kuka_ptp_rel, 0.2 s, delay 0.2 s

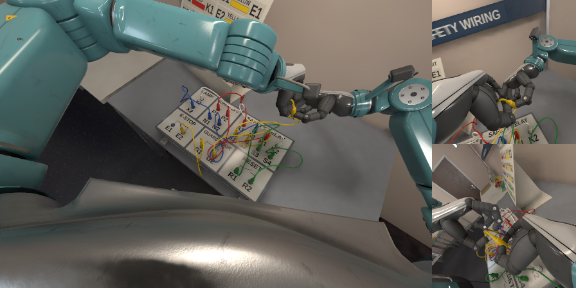R joints 28 49 -18 110 112 -73 41, 385 -150 1044, -57 79 -24, 80 47 -37, 1, tips 18 35 106, 18 57 108, 6 45 63. L joints 101 12 -92 116 49 -60 100, 396 -144 1070, -8 -44 -89, -90 41 -12, 11, tips 18 -29 106, 18 -66 108, 7 -43 74. Torso joints 319. Base. Camera 126 9 1353, 44 6 -90, 14 -99 0

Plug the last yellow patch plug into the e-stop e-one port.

R: GRIP(0.0)
L: PTP_REL {A1 -0.04, A2 -0.08, A3 -0.01, A4 0.03, A5 -0.09, A6 -0.08, A7 0.09}
L: GRIP(11.1)
